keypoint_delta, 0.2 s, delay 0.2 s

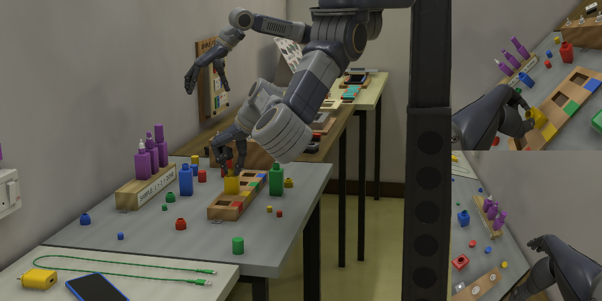R -67 332 1972, 0 100 0, -98 0 -19, 96, tips 15 -12 123, 21 106 124, 4 106 125, -13 107 122, -28 104 102. L -5 480 1594, 1 100 3, 85 1 -52, 7, tips 15 -32 124, 16 -62 125, 7 -45 63, -10 -43 56, -22 -41 51. Base. Camera 576, -1 26 97, 100 4 0

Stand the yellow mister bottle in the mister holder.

R500500500500500500500500500 L508472504508501496494500504t500507500i500494500m500502503r500502504l500500503 B500500500
